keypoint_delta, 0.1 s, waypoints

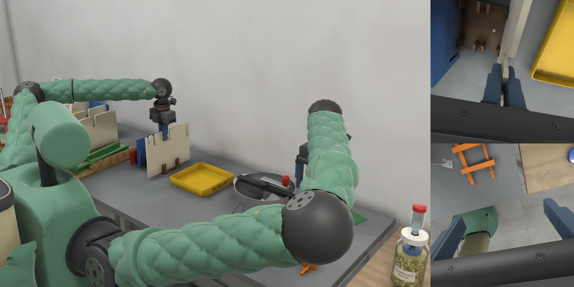R 272 619 1149, 0 100 0, 73 0 -68, 110. L -220 756 1872, 0 100 0, 76 0 -65, 6. Base. Camera 1736, 0 39 92, 100 1 0

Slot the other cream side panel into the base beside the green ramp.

R500500500501501500501500500 L500489499495499506504499499 B500499500
